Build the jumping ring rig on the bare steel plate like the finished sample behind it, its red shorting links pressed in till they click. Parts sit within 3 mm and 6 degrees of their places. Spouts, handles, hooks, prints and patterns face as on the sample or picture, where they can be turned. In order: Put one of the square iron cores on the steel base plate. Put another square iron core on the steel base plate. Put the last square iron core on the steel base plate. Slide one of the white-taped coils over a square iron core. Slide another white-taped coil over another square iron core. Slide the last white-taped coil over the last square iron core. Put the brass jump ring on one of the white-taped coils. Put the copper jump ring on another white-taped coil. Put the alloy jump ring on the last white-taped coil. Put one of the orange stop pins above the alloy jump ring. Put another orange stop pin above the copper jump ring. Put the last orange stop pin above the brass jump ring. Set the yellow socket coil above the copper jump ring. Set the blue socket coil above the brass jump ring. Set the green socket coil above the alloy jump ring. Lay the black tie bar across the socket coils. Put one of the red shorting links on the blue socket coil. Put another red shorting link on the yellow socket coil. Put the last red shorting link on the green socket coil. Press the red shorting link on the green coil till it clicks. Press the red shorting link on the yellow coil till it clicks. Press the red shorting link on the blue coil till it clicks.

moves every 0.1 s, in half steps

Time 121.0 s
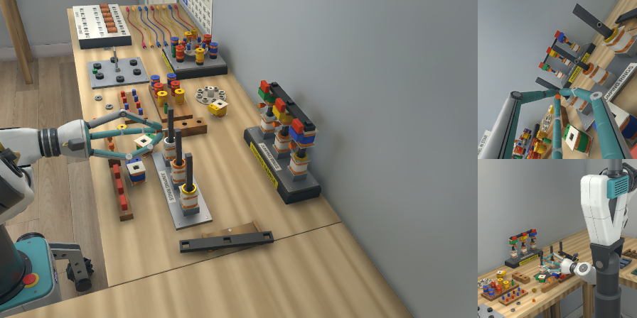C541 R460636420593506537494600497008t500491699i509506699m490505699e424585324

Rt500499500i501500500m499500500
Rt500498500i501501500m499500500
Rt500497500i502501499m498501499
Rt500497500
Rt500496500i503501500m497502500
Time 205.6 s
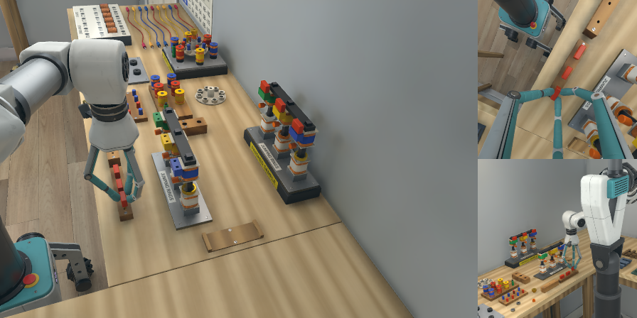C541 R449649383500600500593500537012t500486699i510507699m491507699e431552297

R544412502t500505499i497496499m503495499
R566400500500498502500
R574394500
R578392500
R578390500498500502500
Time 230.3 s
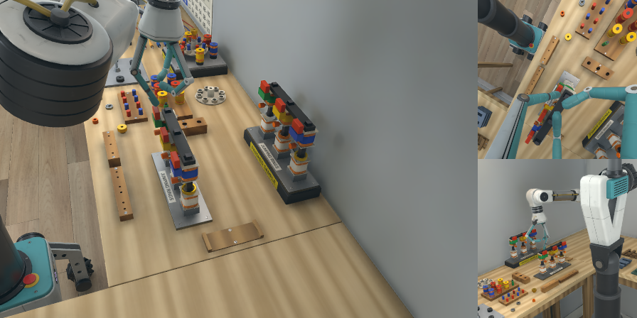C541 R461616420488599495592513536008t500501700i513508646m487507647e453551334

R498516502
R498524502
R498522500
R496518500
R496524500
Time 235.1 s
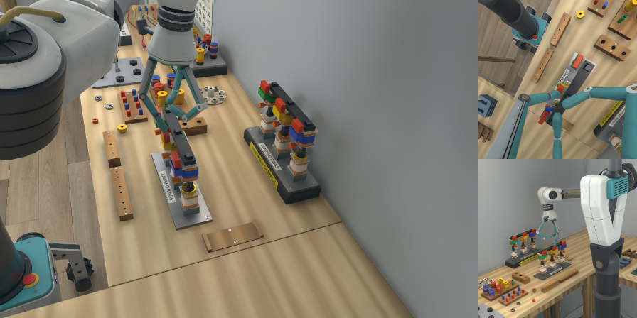C541 R468617401487599495593514535008t500500701i513508646m487508646e448548318

R518468446t500500499
R524482418
R528494410
R526502422
R520502444
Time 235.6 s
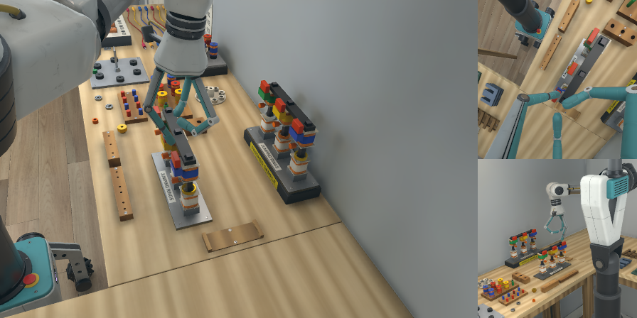C541 R474615385487599495593513535008t500500700i513508646m487508646e443543307

R510502470
hold
hold
hold
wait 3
R498504502
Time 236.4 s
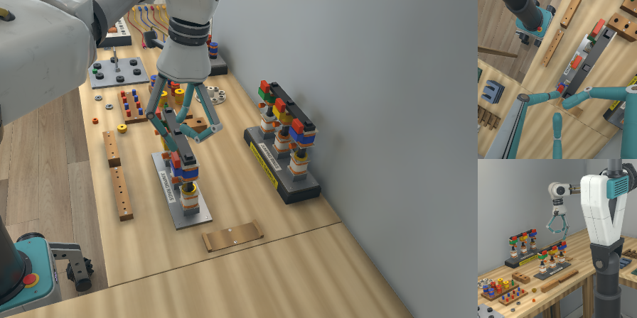C541 R475615382487599495593513535008t500500700i513508646m487508646e442542304

R498520502500498500500
R498530502
R498528500
R496520500
R496522500
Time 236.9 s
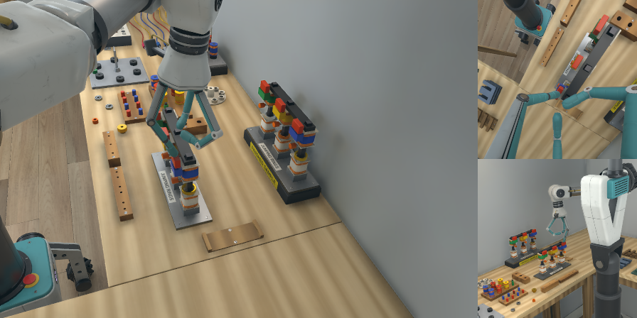C541 R475619382488599495592513536009t500501699i513508646m487508646e442543305

R498526500
R498530500
R498532500
R498536500
Rt500499502
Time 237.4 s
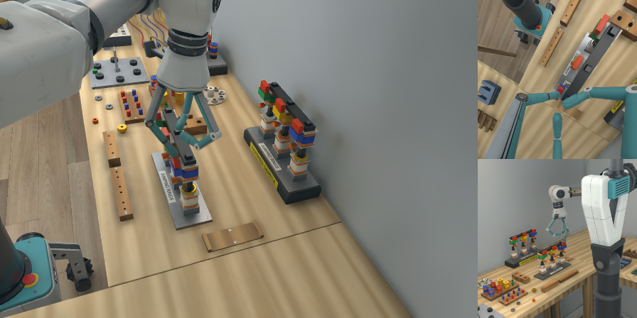C541 R475619382488599495592513536009t500501698i513508646m487508646e442544305

hold
Rt500500502
hold
Rt500500503
hold
R500526500
R502510500t500498504
R500494502500500500500
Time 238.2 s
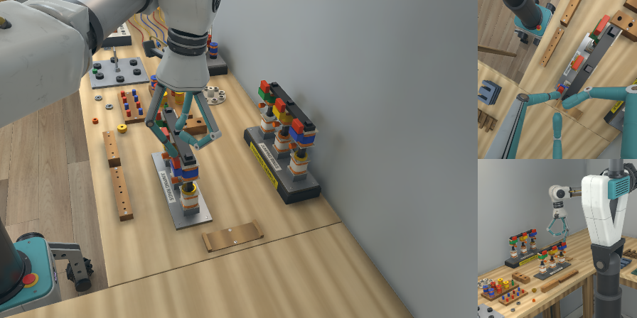C541 R475619382488599495592513536009t500501699i513508646m487508646e442544305

R496480506500500498500
R480480518504500488500t500499501
R458488536508500476500t500500499
R438504550512500466500t500501498
R428518556514500462500t500501498
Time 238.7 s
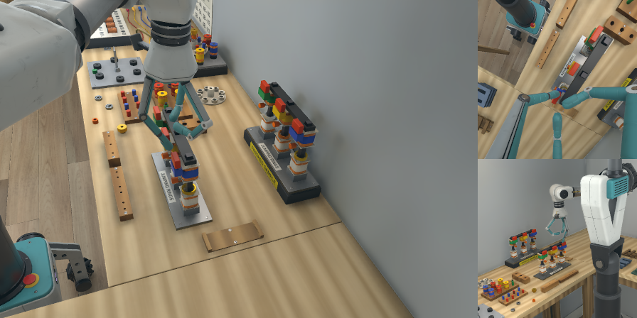C541 R472617387499600499593502536009t500500701i513508646m487508646e440544302

R434528554516500460500
R442540546516500460500
R452554536518500460500
R460566526518500460500
R470570518516500462500
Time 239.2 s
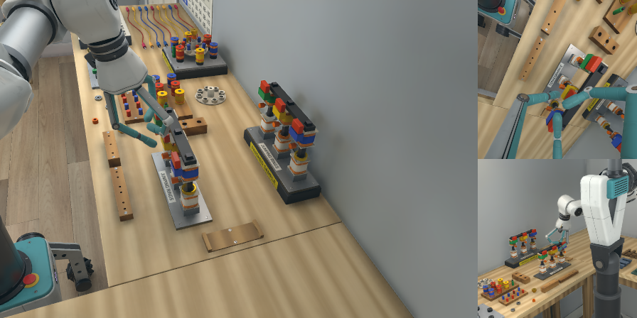C541 R462627397527596510589471534008t500500700i513508646m487508646e434553299

R480564510512498468500
R488546506508498476500
R496526502
hold
R500500500502500498500
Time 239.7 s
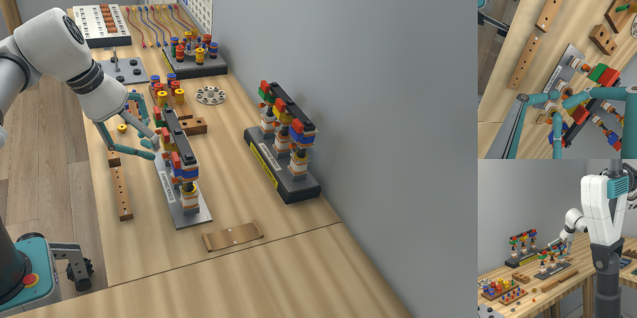C541 R461636398542589516583455533008t500500700i513508646m487508646e428559298

R498498500
hold
hold
R498498502
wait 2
R506500504e506490500
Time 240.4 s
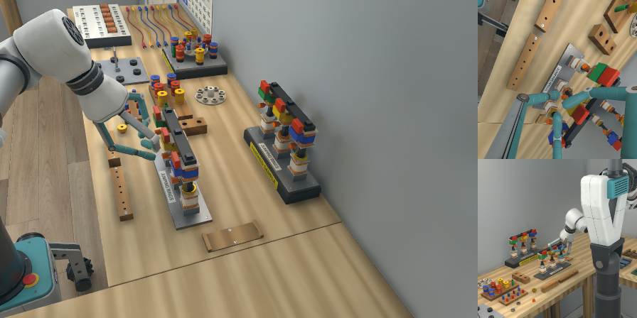C541 R461636398542589516583455532008t500500700i513508646m487508646e428559297

R514502508
R516502508
R516500508
R512498506
R510496506
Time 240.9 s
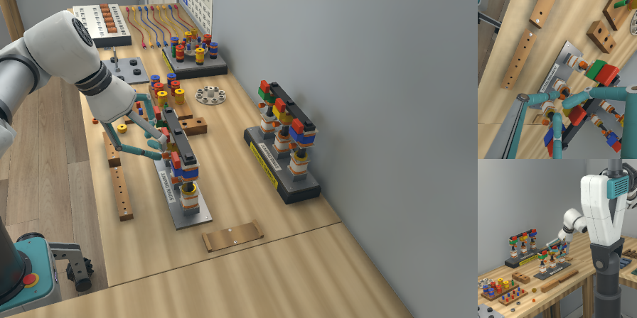C541 R464636400542589516583455533008t500500700i513508646m487508646e429559299

R510496506
R508496506
hold
hold
R494500500t500502499
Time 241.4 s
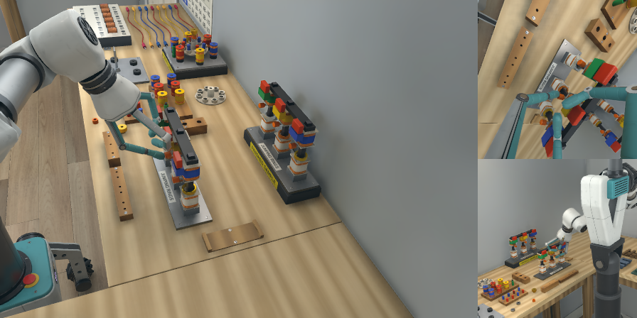C541 R466636400542589516583455533009t500499700i513508646m487508646e430559299

R490500498
R484500496t500503499
R480498494
R474498492t500501500
R468498490t500499500
